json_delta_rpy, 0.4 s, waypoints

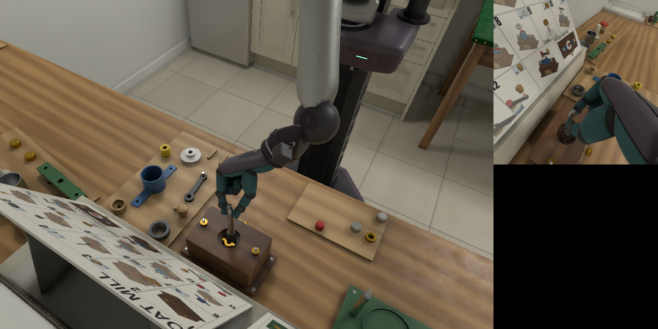R 690 28 179, 45 8 -89, 18 -98 0, 2, tips 15 34 124, 16 56 126, 6 45 63, -10 43 56, -22 42 51. Base. Camera 1005 242 730, -58 -33 -74, -52 85 3

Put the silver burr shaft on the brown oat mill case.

{"arm": {"position": {"x": -0.4, "y": -0.2, "z": -2.5}, "rotation": {"roll": 0.1, "pitch": 0.0, "yaw": 0.0}, "grip": 0.00, "thumb": {"thumb_x": 2.2, "thumb_y": 11.8, "thumb_z": -3.9}, "index": {"index_x": 2.1, "index_y": -12.9, "index_z": -4.9}, "middle": {"middle_x": 0.0, "middle_y": 0.0, "middle_z": -0.1}, "ring": {"ring_x": -0.1, "ring_y": 0.3, "ring_z": -0.4}, "little": {"little_x": 0.4, "little_y": 0.0, "little_z": 0.0}}, "base": {"forward": 0.1, "left": 0.0, "turn_left": 0.0}}
